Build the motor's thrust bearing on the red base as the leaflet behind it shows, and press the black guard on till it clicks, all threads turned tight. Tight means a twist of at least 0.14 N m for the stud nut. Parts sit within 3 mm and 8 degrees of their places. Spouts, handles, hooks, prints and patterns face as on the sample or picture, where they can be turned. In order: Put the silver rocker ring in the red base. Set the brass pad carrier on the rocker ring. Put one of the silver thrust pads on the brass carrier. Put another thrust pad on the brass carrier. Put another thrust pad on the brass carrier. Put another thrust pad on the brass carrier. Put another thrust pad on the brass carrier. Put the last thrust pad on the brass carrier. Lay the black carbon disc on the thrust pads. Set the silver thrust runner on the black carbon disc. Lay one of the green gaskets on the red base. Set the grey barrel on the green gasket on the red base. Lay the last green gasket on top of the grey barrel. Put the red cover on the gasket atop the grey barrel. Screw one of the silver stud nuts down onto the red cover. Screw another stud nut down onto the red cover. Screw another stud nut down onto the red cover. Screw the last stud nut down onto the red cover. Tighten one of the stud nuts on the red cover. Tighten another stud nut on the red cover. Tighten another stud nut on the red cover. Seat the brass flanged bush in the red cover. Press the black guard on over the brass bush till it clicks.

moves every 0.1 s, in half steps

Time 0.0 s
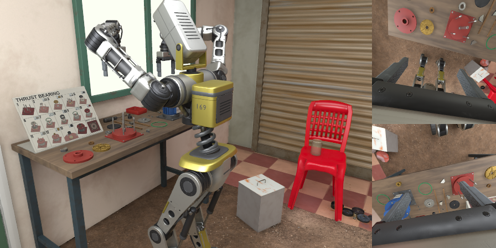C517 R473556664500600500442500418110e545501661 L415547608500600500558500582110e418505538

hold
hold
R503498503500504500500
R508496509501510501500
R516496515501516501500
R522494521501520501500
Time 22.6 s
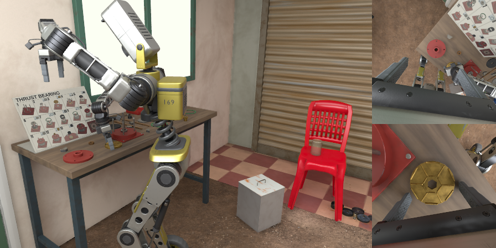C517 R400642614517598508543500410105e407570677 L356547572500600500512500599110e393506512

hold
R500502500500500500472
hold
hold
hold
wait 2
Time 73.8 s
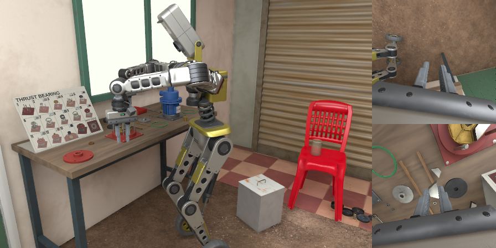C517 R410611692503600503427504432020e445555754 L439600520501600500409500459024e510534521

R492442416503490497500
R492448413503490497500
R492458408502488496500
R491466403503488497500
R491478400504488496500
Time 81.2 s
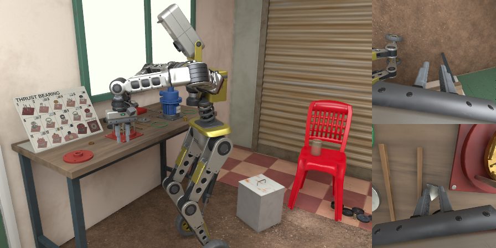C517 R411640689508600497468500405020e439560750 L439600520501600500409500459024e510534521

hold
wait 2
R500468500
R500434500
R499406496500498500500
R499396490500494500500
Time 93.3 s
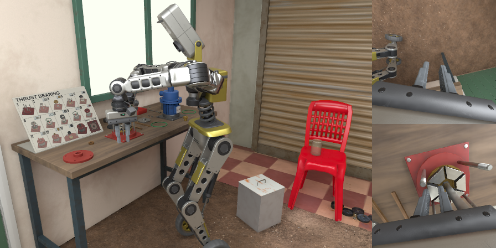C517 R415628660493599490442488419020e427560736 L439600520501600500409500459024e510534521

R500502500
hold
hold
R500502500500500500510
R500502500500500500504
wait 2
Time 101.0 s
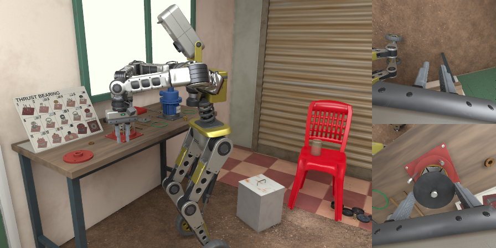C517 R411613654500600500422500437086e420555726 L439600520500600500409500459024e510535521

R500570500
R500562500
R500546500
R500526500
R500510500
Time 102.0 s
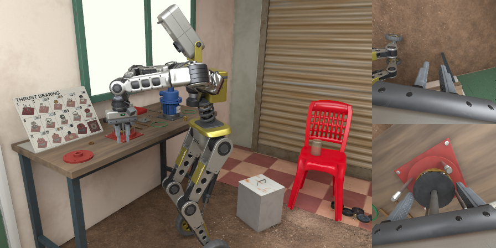C517 R411628654500600500422500437093e420561725 L439600520501600500409500459024e510535521

hold
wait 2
R500470500
R499438501
R500418506e504462513
R505414514
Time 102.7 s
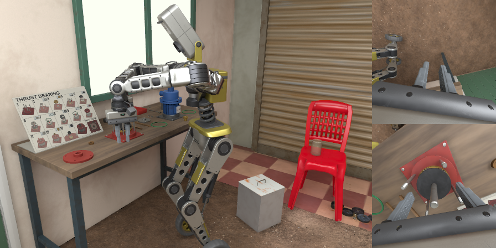C517 R411617655500600499422499437093e420556726 L439600520501600500409500459024e510535521

R508418533500502500500
R513428553
R519448575501502499500
R522470590501502499500
R525494599
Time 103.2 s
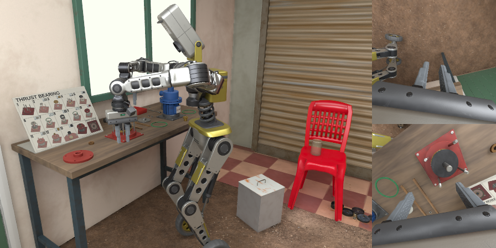C517 R415601670500600500421500439093e430551741 L439600520501600500409501459024e510535521

R525510602500504500500
R526524600
R525532599
R523540597503502500500
R524544595503504500500
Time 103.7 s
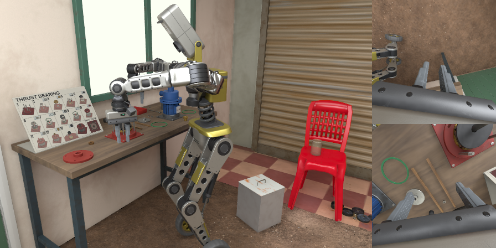C517 R421607697499600500420499441093e456554760 L439600520501600500409501459024e510535521

R525548593
R524550592500502500500e602500526
R522552590500502500500e594500518
R521554586500504500500e580496508
R518546573e563492505
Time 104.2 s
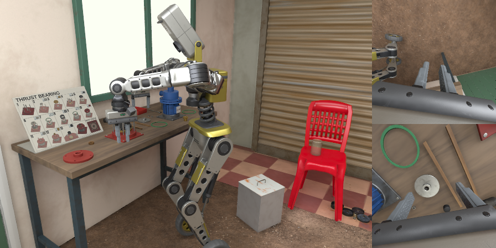C517 R427621721500600500418499443093e482553766 L439600520500600500409500459024e510534521

R514536555e541494501
R507520529e517500498
Re504502499
R499500501
hold
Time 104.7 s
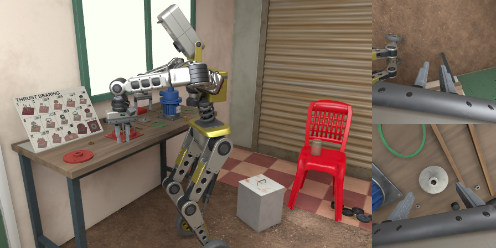C517 R429626728500600500418500443093e488553767 L439600520501600500409501459024e510535521

R500502500500500500460
R500516500500500500460
R500530500501500499470
R500536500
R500538500
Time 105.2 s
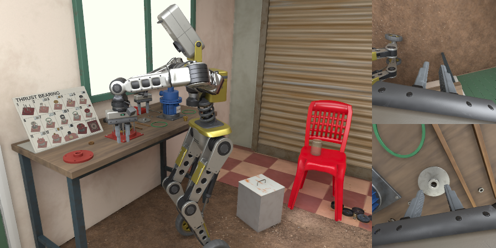C517 R429631728500600501418501443045e485552767 L439600520500600500409500459024e510535521

R500538500
R500538500
R500532500
R500522500
R500512500
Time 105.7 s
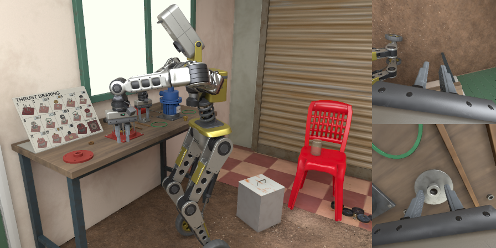C517 R429639728500600501418500443045e481552766 L439600520501600500409500459024e510535521

hold
hold
hold
R500498500500500500472
R501498499
R501500499
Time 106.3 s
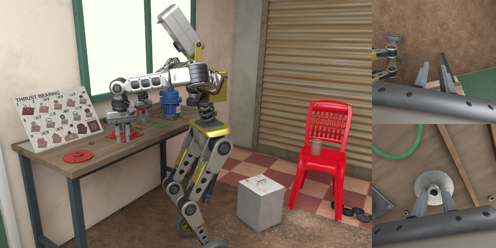C517 R429640728500600501418500443029e481552766 L439600520501600500409500459024e510535521

hold
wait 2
R496472487
R493442471e507508502
R487424450
R484420434499498501500
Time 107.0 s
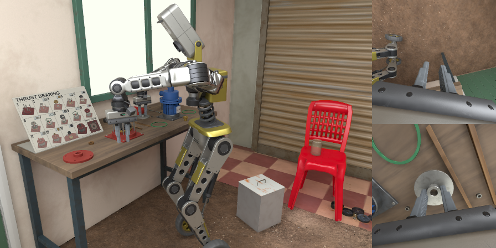C517 R428630723500600501418500443029e481553766 L439600520500600500409500459024e510534521

R480424424
R479428420500498500500
R479434417500498500500
R480436415
R478440412499496501500
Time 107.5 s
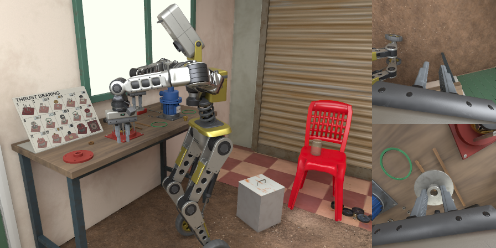C517 R423612701500600500419500442029e461554762 L439600520501600500409501459024e510534521

R476446411
R475452407500498500500
R475458404500498500500
R474468400e408476422
R475476398499496501500
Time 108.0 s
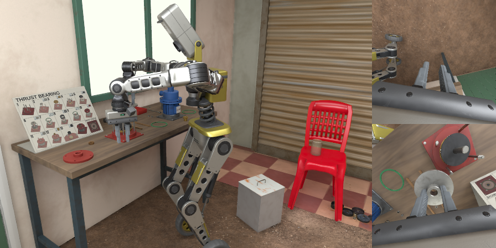C517 R416600676500600501420500440029e435551746 L439600520501600500409500459024e510534521

R475484398
R477494403
R481512425499498499500
R487524453
R494520478
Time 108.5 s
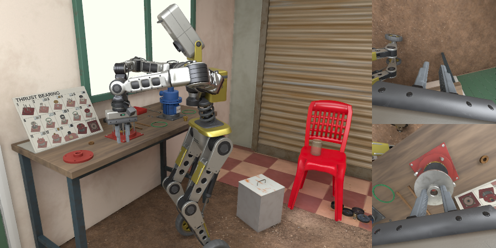C517 R411601655501600500422501438029e420549726 L439600520501600500409500459024e510534521

hold
hold
hold
hold
R500506503501498501500
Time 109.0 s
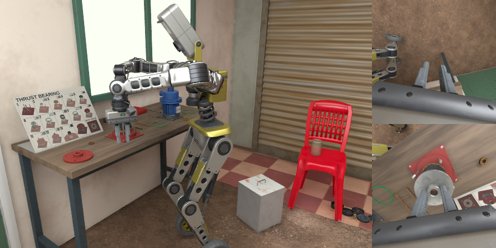C517 R411603654500600500422500438029e420549726 L439600520501600500409501459024e510534521

R500514503
R500522503
R500526500
R500544500
R500558500
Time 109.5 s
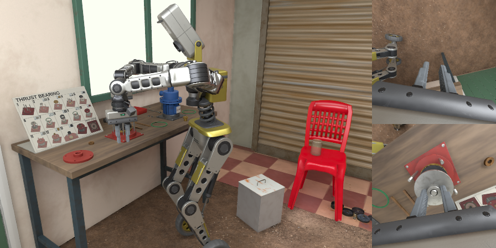C517 R410612654500600500422500437029e420552726 L439600520501600500409501459024e510534521

R500562500
R500554500
R500538500499500501500
R500522500
R501508501
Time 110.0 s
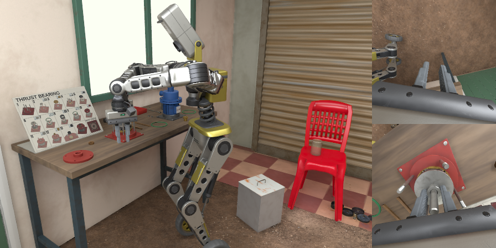C517 R410623654499600500422499437029e420558725 L439600520501600500409500459024e510534521

hold
hold
R500502500500500500510
R500502500500500500507
hold
hold
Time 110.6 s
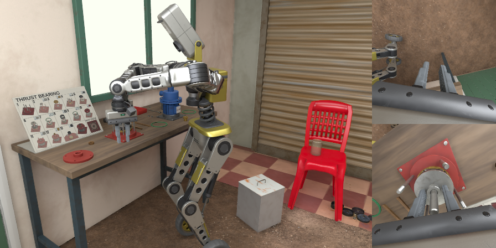C517 R410623654499600500422500437036e420558725 L439600520501600500409500459024e510534521

hold
hold
R501466501500500500540e501480507
R503432503499500499540e502466511
R509410510494498497540
R519410521490496492538
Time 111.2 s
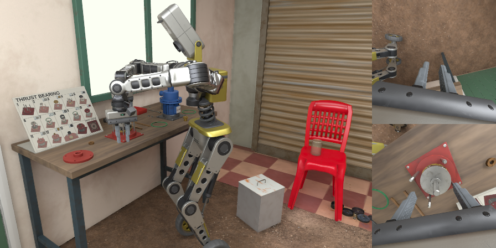C517 R411611655501600498422499437081e421553728 L439600520500600500409500459024e510534521

R532428541485494486500
R545452559480490481500
R556486571476488476500
R559514574473490473500
R560532575473490473500
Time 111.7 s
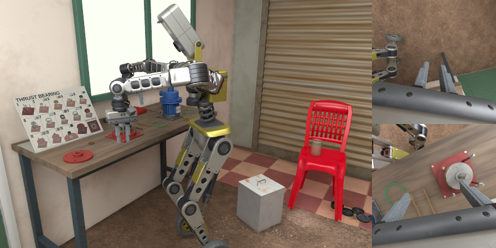C517 R425603673521595477428500430110e438553749 L439600520501600500409501459024e510534521

R560538575473488473500
R560542575475488472500
R560544575476488470500
R560546578477488472500
R560548578477488472500e563494522
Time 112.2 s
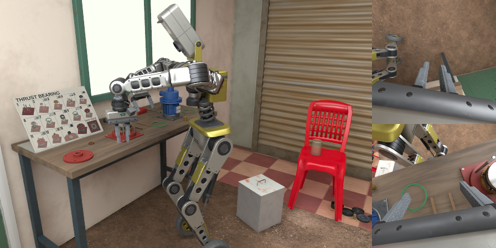C517 R441614693547579461436500423110e463553763 L439600520500600500409500459024e510534521

R560548578476488470500e546498515
R557546575477490472500
R546540563481490476500
R536532549488492481500
R518516526493494490500
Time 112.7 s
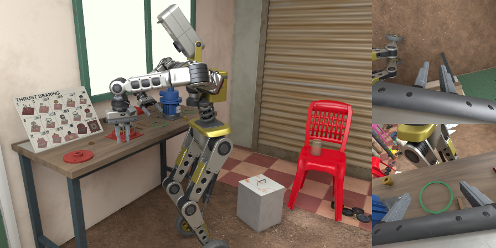C517 R453625709566559453442500419110e470552765 L439600520500600500409500459024e510535521

R507506510
hold
hold
R509524492
R518550487
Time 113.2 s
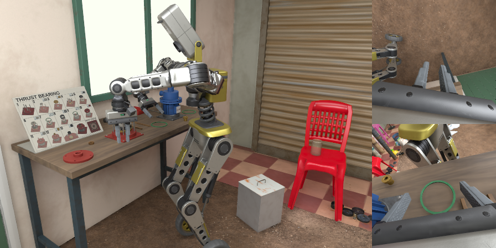C517 R454627709566559453443500418110e468552764 L439600520500600500409500459024e510535521

R522562486
R518558487501500501500
R512546492
R503530497
R500516500
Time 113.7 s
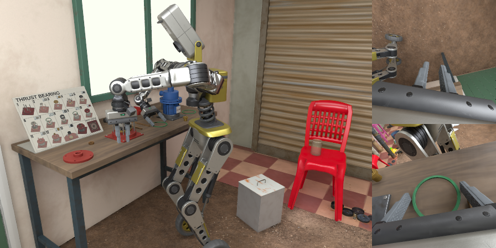C517 R458640707566559454443500418110e461555762 L439600520501600500409500459024e510535521

hold
hold
R500500500500500500497
hold
R500500500500500500497
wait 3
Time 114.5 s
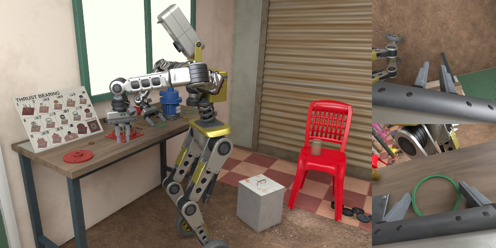C517 R458641707566559454443500418107e460555762 L439600520501600500409500459024e510535521

R496468496
R491436490
R480418478
R469416463
R457420450
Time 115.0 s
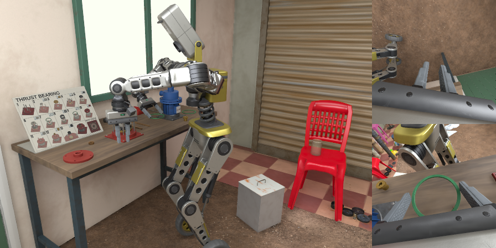C517 R453623701566560454443500418107e466553764 L439600520501600500409500459024e510535521

R452426444
R448430439
R447436435
R444442432499502499500
R440448430
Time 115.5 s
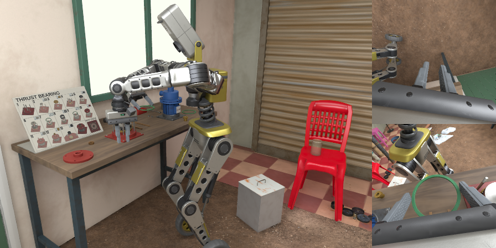C517 R439606684566559454442500418107e454555759 L439600520501600500409500459024e510535521

R437456427500502500500e426502459
R436464426e423496451
R434474424e422494444
R433484423
R433492420
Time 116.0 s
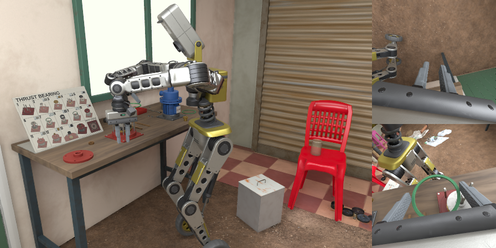C517 R421598664566559454442501418107e434555745 L439600520501600500409500459024e510534521

R437502425499502501500
R452520444
R469532466500502500500
R485526484
hold
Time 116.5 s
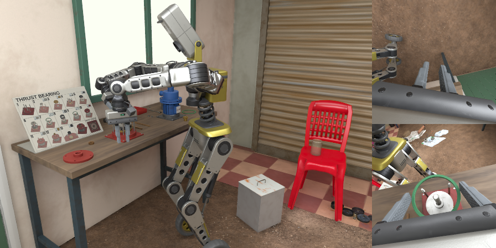C517 R412603653566559453441501419107e423557732 L439600520500600500409500459024e510534521

hold
hold
hold
R499524501
R500548503497502500500
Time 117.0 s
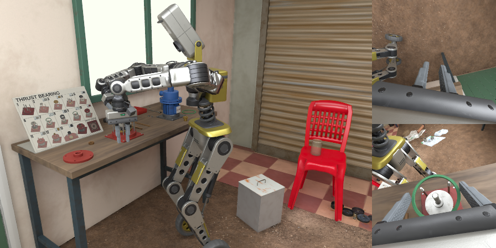C517 R412606653565559453441500419107e423558732 L439600520500600500409500459024e510534521

R500550503
R500536503
R500534500e495506491
R500544500
R500558500
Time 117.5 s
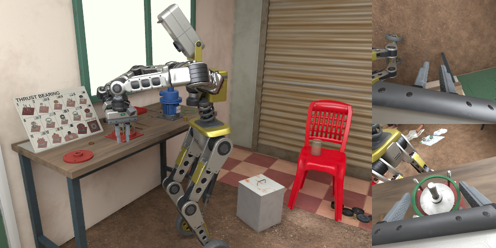C517 R412618653565558452441500420107e423562730 L439600520501600500409500459024e510534521

R500570500
R500570500
R500560500
R500542500
R500526500
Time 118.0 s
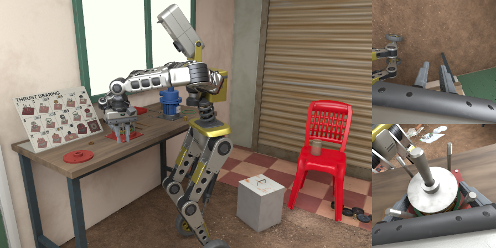C517 R412633653565558452441500420107e422569726 L439600520500600500409500459024e510534521

hold
hold
R499500501
hold
R500500500500500500503
hold
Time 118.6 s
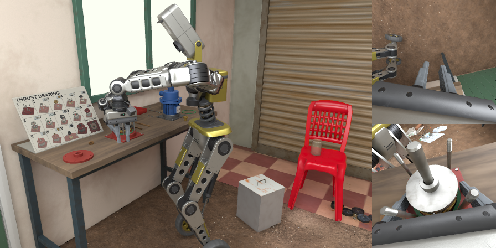C517 R412634653565558452441500420110e422569726 L439600520500600500409500459024e510534521

hold
hold
R500470500
R500438500
R500416500e503458521
R500412503
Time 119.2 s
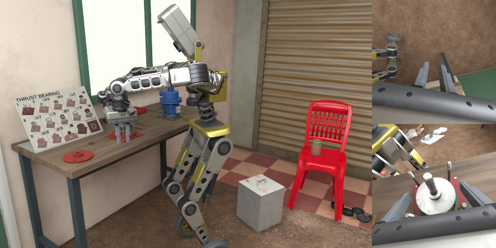C517 R412620653565559452441499420110e422564729 L439600520501600500409501459024e510535521

R498412513503500503500
R496416528505500506500
R490434555508498512500
R485458579512498516500
R481488595515500519500
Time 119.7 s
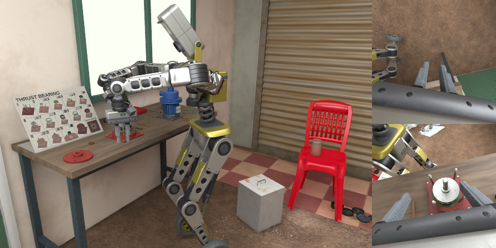C517 R409604667558569457441499419110e428556738 L439600520500600500409500459024e510535521

R479512605516500521500
R479526608516498521500e542490546
R479530608517498522500
R479530608517498522500
R480530609517500522500
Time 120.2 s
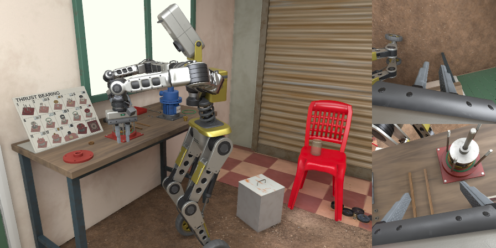C517 R404610696543584468442500419110e439554750 L439600520501600500409501459024e510534521

R479530608517500522500
R479530608519500524500
R477528609519498524500
R478528606517498522500
R481524595515500519500
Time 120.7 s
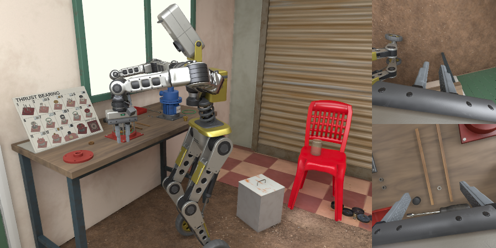C517 R398618724525595482442500419110e450554757 L439600520501600500409501459024e510534521

R485520579512500516500
R491512546507500510500
hold
hold
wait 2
B500500499
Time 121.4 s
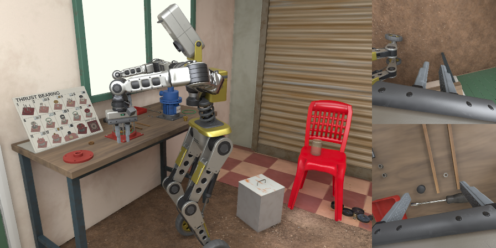C517 R396620732519597486442500419110e454554759 L439600520500600500409500459024e510534521

B500500492
B500500479
R501500501 L499500501 B500500464
L497500503 B500500451
R501500501 B500500440
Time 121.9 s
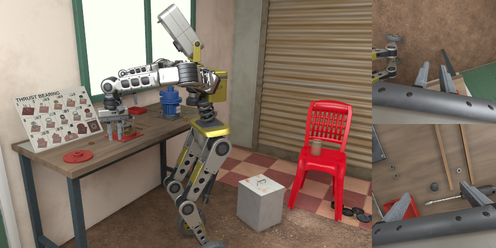C517 R405620744518597485434500425110e466554765 L427600529501600500405501468024e498534523

R501500501 B500500432
L499498501 B500500428
R501500501 B500500426
B500500428
B500500433
